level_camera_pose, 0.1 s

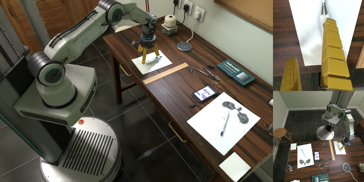R 65 750 894, 0 100 0, 64 0 -76, 101. Camera 891, 0 77 64, 100 0 0
R516688473500600500564500424101

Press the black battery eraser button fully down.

R516690474500600500564500424101
